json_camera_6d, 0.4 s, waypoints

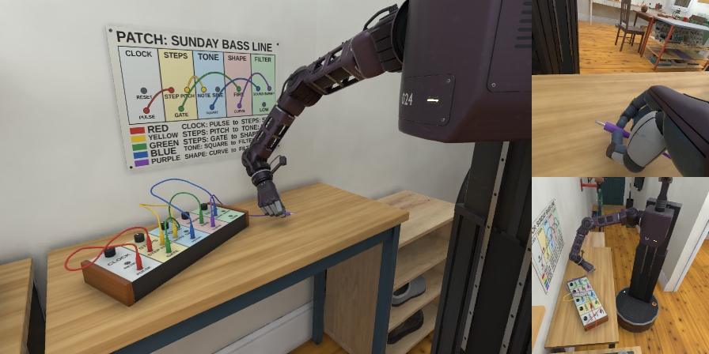R 54 114 866, 49 85 22, -7 29 -96, 0, tips 15 28 90, 16 46 92, 5 37 54, -8 34 49, -18 33 45. Base. Camera 378, -2 -96 -28
{"arm": {"position": [0.054, 0.114, 0.866], "rotation": [0.871, -0.450, -0.197, -0.068, 0.287, -0.955], "gripper": 0.000, "thumb": [0.015, 0.028, 0.090], "index": [0.016, 0.046, 0.092], "middle": [0.005, 0.037, 0.054], "ring": [-0.008, 0.034, 0.049], "little": [-0.018, 0.033, 0.045]}, "base": [0.000, 0.000, 0.000]}

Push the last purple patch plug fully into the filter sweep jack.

{"arm": {"position": [0.054, 0.080, 0.856], "rotation": [0.872, -0.451, -0.190, -0.060, 0.287, -0.956], "gripper": 0.000, "thumb": [0.015, 0.033, 0.089], "index": [0.016, 0.041, 0.089], "middle": [0.005, 0.038, 0.052], "ring": [-0.008, 0.035, 0.047], "little": [-0.018, 0.034, 0.044]}, "base": [0.000, 0.000, 0.000]}
